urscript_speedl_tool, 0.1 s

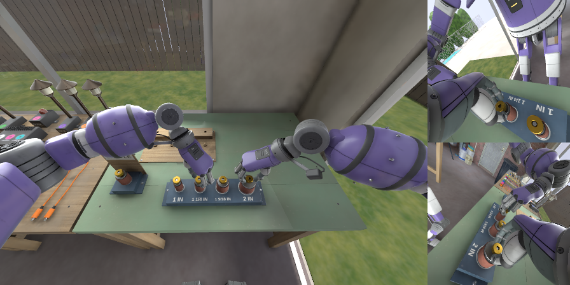R 120 431 228, 0 100 0, -100 0 9, 24, tips 14 27 124, 23 67 125, 6 65 124, -10 43 55. L -49 431 227, -1 100 0, -78 -1 63, 25, tips 15 -27 124, 24 -67 125, 6 -67 125, -10 -43 56. Base. Head 0 48. Camera 527, 0 74 67, 100 0 0

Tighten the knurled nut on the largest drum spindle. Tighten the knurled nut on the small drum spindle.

speedl(in_tool([0.000, 0.000, -0.003, 0.01, 0.00, -1.99]), a=5) # right
rq_move(189) # right
set_thumb([0.000, 0.000, 0.000]) # right
set_index([0.000, 0.000, 0.000]) # right
set_middle([0.000, 0.010, 0.005]) # right
set_ring([0.000, -0.015, 0.030]) # right
speedl(in_tool([0.001, 0.003, 0.000, -0.03, 0.03, -2.00]), a=5) # left
rq_move(185) # left
set_thumb([0.000, 0.000, 0.000]) # left
set_index([0.000, 0.000, 0.000]) # left
set_middle([0.000, 0.000, 0.000]) # left
set_ring([0.000, 0.011, 0.022]) # left
set_base([0.000, 0.000, 0.00])
set_head([0.00, 0.00])
